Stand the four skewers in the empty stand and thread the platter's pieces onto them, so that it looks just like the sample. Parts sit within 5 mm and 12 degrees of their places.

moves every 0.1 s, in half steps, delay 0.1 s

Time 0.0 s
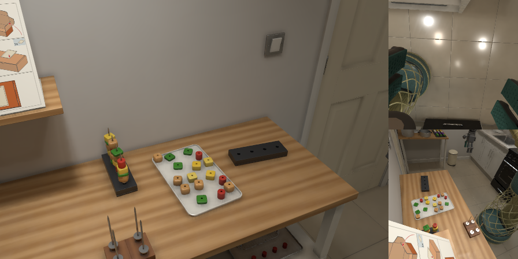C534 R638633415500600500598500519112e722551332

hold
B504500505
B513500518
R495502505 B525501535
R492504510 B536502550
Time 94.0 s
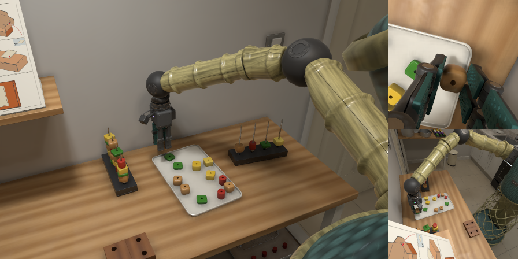C534 R477679502500600500457500590030e575576443

R603450515500504500500e596456500
R604450512498504498500e593464498
R602450513498504498500e589468495
R603450515500506498500e590468491
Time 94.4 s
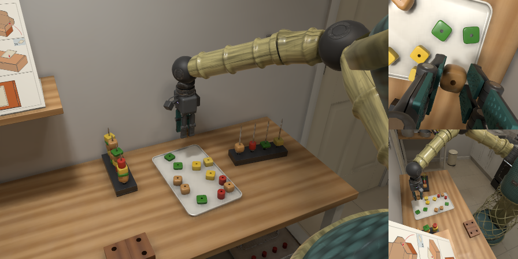C534 R499668505500600500460500592030e596567443

R602450513e589470487
R604454512498504500500e589476485
R607456514498504500500e588480483
R607464514500504498500e586486481
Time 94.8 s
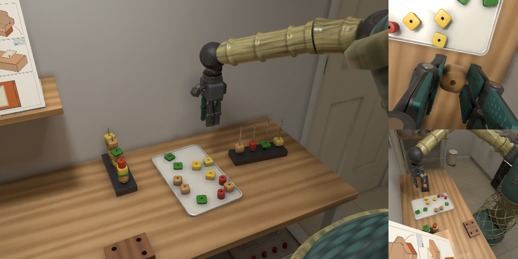C534 R521658509499600500463500593030e616562439

R609478513500504498500e584494482
R611488515500506498500e586504481
R611494515
R615498514500504498500
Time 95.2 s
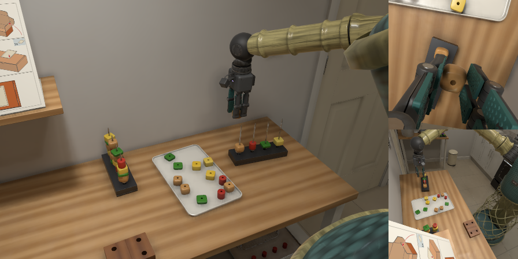C534 R545653512500600500466500594030e635562435

R613498513500504500500
R606496512500504500500e573516478
R598496511500504498500e565518479
R578500511500504498500
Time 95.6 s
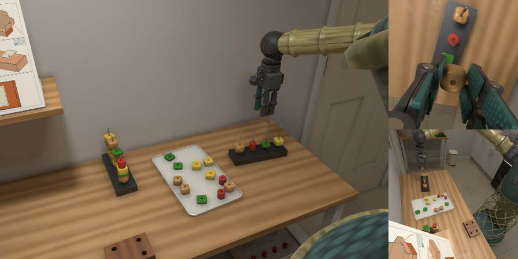C534 R569653515499600500469500595030e651564430

R550500506
R525498503
hold
hold
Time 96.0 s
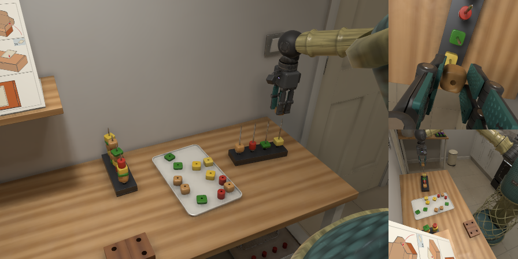C534 R579653517500600500470500595030e655565428

hold
hold
R508508498
R515516501
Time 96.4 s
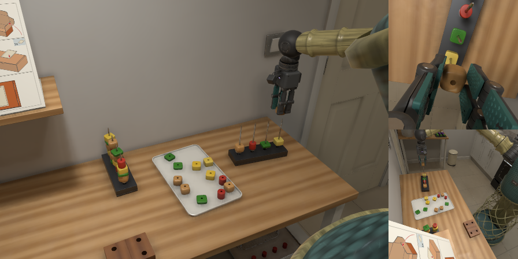C534 R580654517500600500470500595030e656566428

R515522503
R511520502
R504518499
R500516498
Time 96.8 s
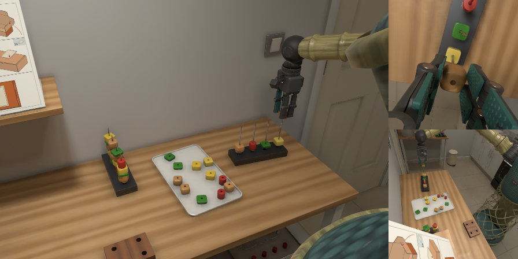C534 R582658517500600500470500595030e657567428

R498520498
R498528498
R500540498e501520506
R500548498
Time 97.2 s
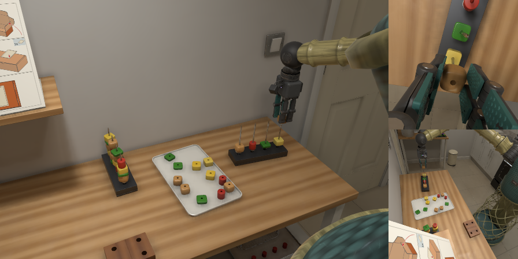C534 R582665517500600500470500595030e656570430

R500552500
R500554500
R498552498
R498550498
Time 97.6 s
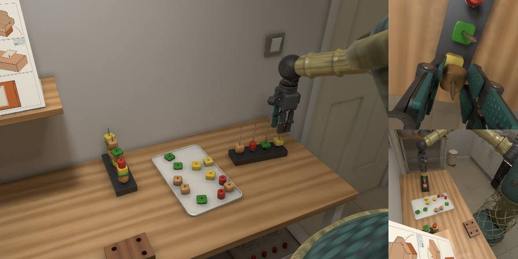C534 R582677517500600500470500595030e654574432

R500534498
R500518498e502510502
Re504510501
hold
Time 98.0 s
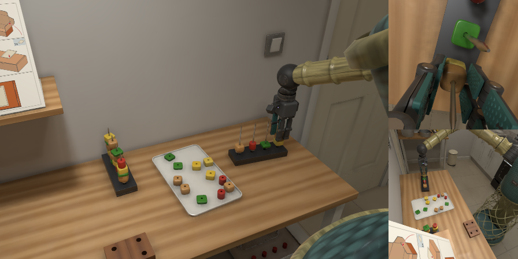C534 R582682517500600500470500595030e654576433

hold
R498500498500500500507
hold
R500498498
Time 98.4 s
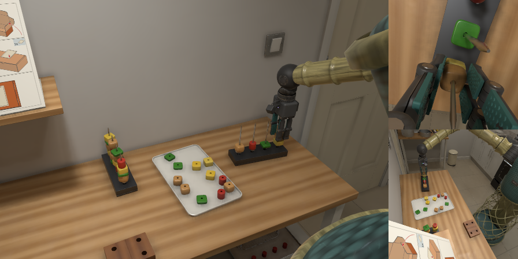C534 R582682517500600500470500595037e654576433

hold
R500496500
R500480498
R498456498
R498426498
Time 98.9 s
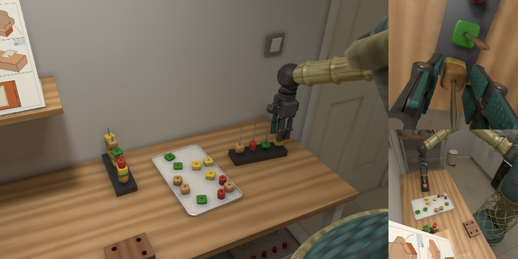C534 R582679517500600500470500595037e654575432

R495404497
R476404490e502466487
R450420485e485470497
R422452479e463472507
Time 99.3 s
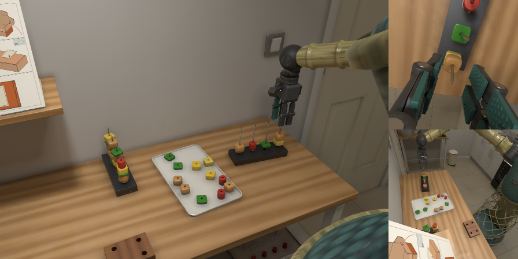C534 R579660516500600500470500595037e654567430

R403478472e446474515
R394496468500498500500e438478518
R396500467e436482519
R398500467500498500500e434486519
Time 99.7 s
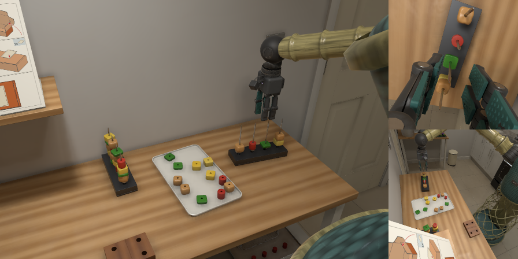C534 R559656510500600500469500595037e642562433

R396500467e430488520
R396508469e430490518
R400520469e428496518
R411542473500498502500e432508519
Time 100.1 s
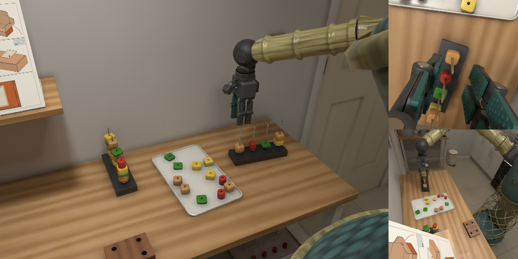C534 R537658503501600500469500595037e626560437

R424564476e437522522
R439584481e443534523
R452592485500498500500e449540522
R461586487
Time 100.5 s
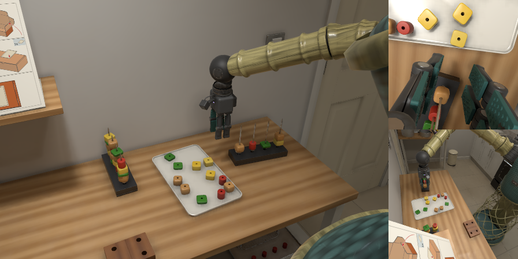C534 R521673499501600500468500595037e613566442

R467574490
R476552492500500502500
R485532495
R493512497
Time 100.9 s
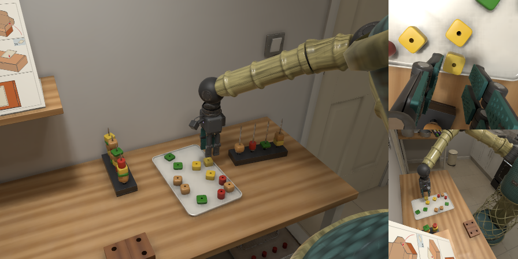C534 R515687497500600500467500594037e606571444

hold
hold
hold
R500514500
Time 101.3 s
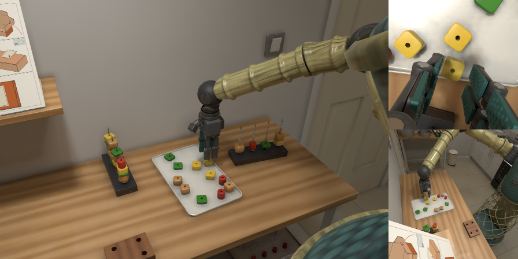C534 R514688496500600500467500594037e606572444

R500528500500502500500
R500536500e495522507
R500534500e495522507
R500526500e495516505
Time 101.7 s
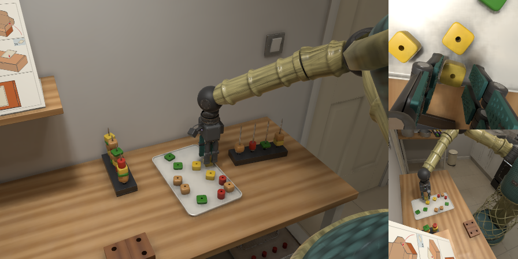C534 R514695497500600500468500595037e604575445

R500518498
hold
hold
hold
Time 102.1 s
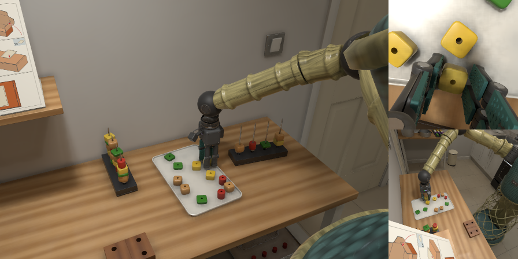C534 R514697496500600500468500595037e604577446

R500498500500500500491
hold
hold
R500500498
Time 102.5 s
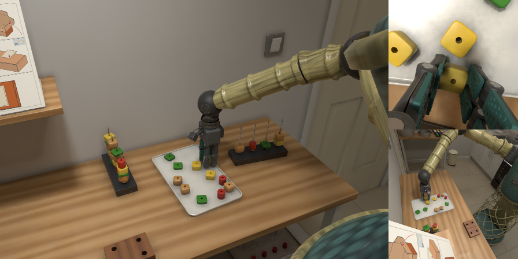C534 R514697497500600500468500595030e604577446

R500490498
R500474498
R502448500
R508422500e524462487
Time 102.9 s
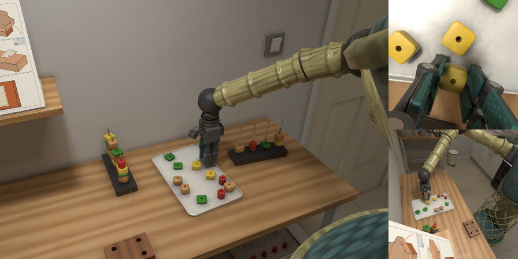C534 R515692497500600500468500595030e605573445

R517406505e536460485
R530404508e543458481
R539408513500502500500e547460481
R543412512e547466481
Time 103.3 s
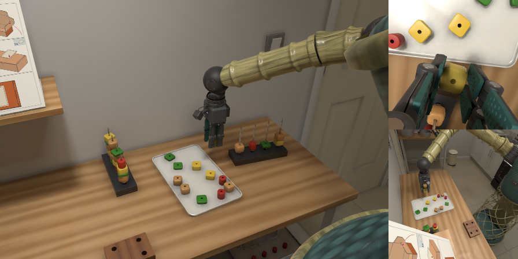C534 R521671498500600500468499595030e614564441

R552416514e551470480
R563426518500502498500e555476479
R576446522e560488482
R589468525
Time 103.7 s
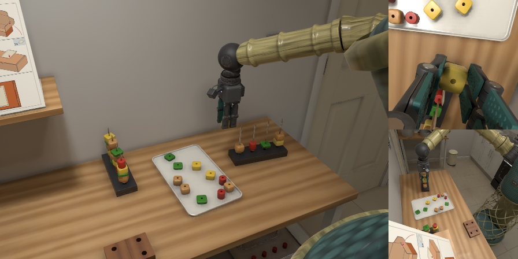C534 R534656503500600500470500595030e627559436

R587486526
R578494523
R559496519500502500500
R539498511e527510495
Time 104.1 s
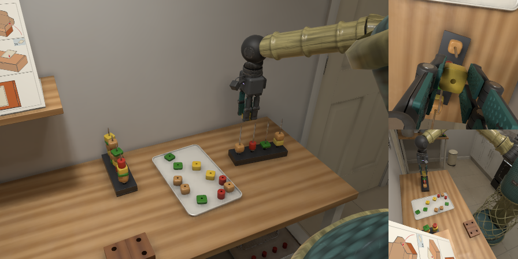C534 R551654508500600500470500595030e639560433

R519498504e514508499
R506500501500500498500
hold
hold
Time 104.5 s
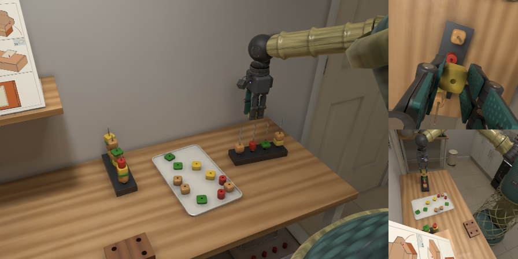C534 R553654509500600500470500596030e640561433

hold
R508506500
R515516503
R513522504
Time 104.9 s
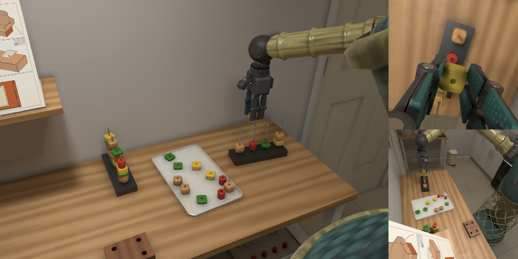C534 R555656509500600500471500596030e641562433

R509522502
R504520499
R502518498
R500522498
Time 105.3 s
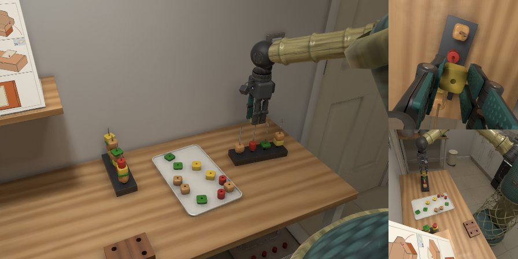C534 R556660509500600500470500596030e641563434

R498530498
R498548500e498524509
R500564500e496532513
R500574498
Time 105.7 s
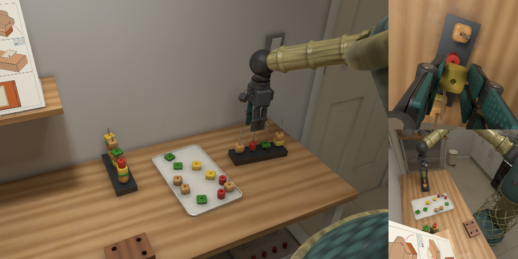C534 R556671509500600500471500596030e640568436

R500568498
R500548498
R498520498
hold
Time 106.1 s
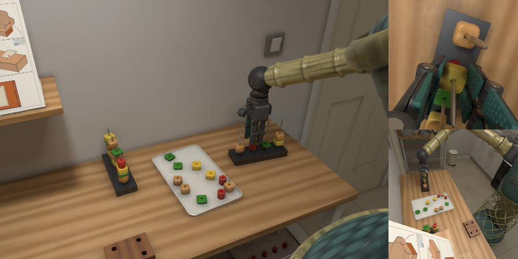C534 R556681509500600500470500596030e638571438

R500500498
hold
hold
R500498500500500500510
hold
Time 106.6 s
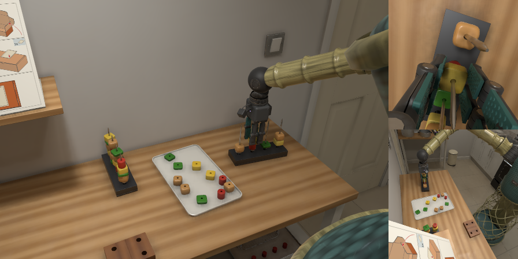C534 R556681509500600500470500596030e638571438

hold
hold
R498488498
R498470498
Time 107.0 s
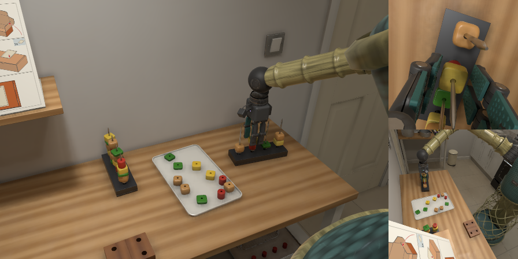C534 R556681509500600500471500596040e638571438

R500444498e512482489
R500416498e517474484
R487406496500508500500e503464485
R462414495500520500500e480460492
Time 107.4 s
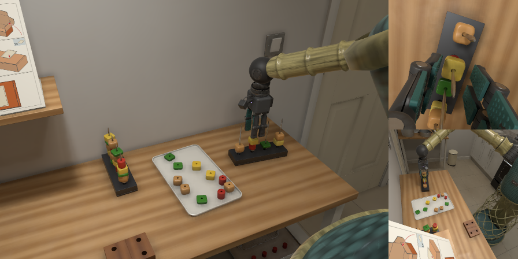C534 R556667509500600500471500596040e641565435

R433438493500530500500e450464504
R411468493500534498500e429474512
R400492491500536500500
R396510490500536500500
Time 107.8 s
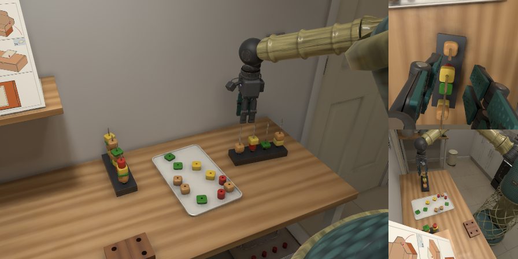C534 R541656508500600500493500600040e627559436

R400524489500536500500
R402536491500536500500
R407544492500536502500e414518517
R411552491500536502500e418524516
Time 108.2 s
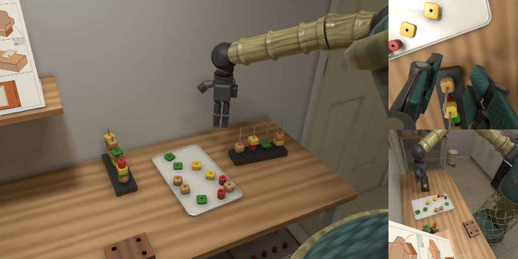C534 R520662506501600500521500598040e606560440

R415554492500536502500e415524513
R413556493500538500500e412528509
R413556493500536500500e411530505
R413556491500536502500e411532503
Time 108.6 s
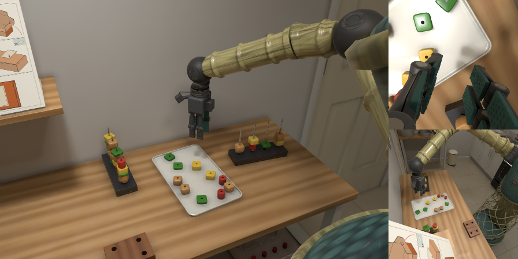C534 R501674504501600499547500588040e587566442

R419552491502534502500e419534502
R427546494502532500500e427538500
R442536495502524500500e442530497
R460526496500516502500e463520497
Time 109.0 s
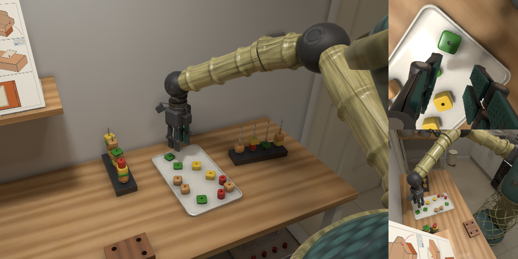C534 R484685503501600500567500574040e570574441

R479512498500510502500
hold
hold
hold
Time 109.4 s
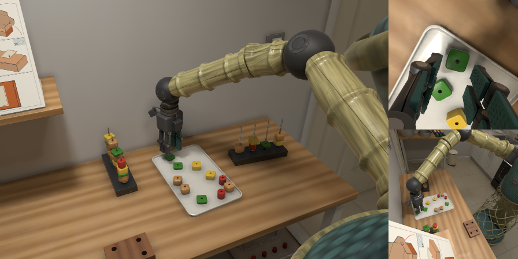C534 R480688502500600500572500570040e568575441

hold
R502512502500498500500
R503528504
R503542504
R500546502
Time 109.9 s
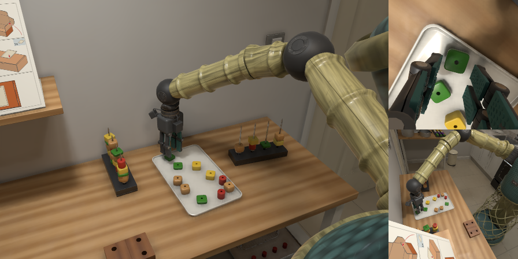C534 R480692503500600500571500571040e567578442

R500536500
R500520498
hold
hold
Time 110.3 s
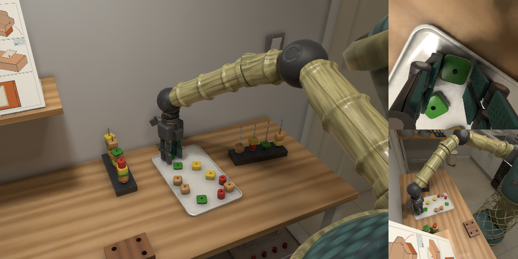C534 R481699503500600500571500571040e566581442

hold
R500500500
hold
hold
hold
R500500500
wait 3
R500500498500500500490
hold
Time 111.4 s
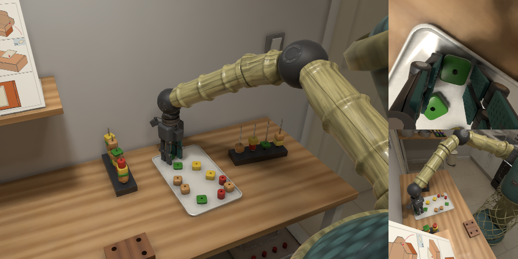C534 R481699503500600500571500571040e566581442

hold
hold
R500490500
R500472500e512488500
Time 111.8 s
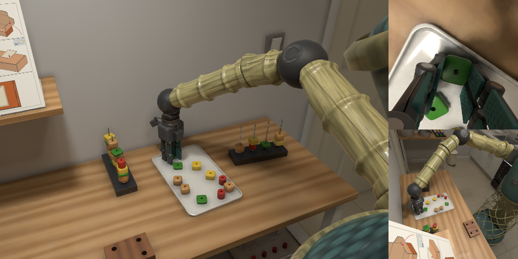C534 R481699503500600500571500571032e566581442

R508448498500502500500
R522426500500508500500
R543416502500514500500
R565424501500518500500
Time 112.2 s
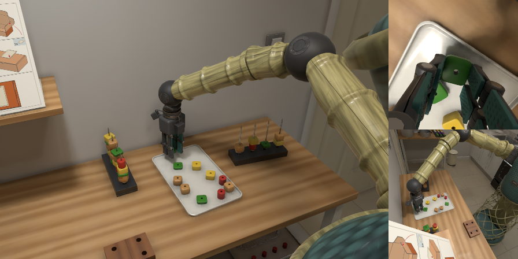C534 R484687503500600500574500568032e572571441

R580436501500520500500e576442493
R586442502500520500500e580448492
R588444503498520500500e579452489
R588446501498518498500e574454483
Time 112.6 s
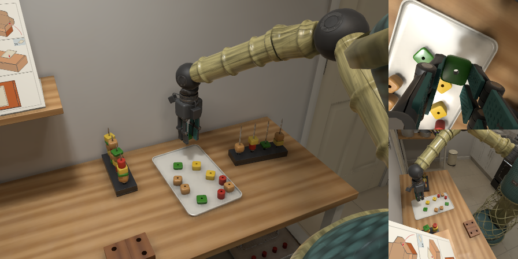C534 R501673504499600501583500556032e589558439

R588446501500518498500e574456481
R588446503500520498500e575458479
R592450502500520498500e575464479
R594458502498518498500
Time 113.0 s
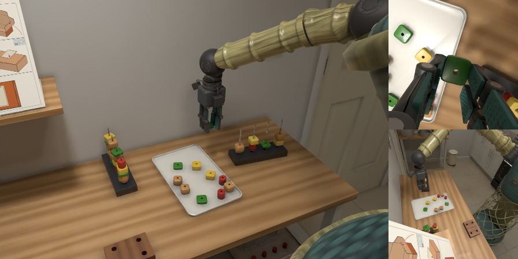C534 R520661504500600501590500544032e606549435

R590470503498518500500
R582482502500516500500
R565492501500512498500
R543496502500508498500
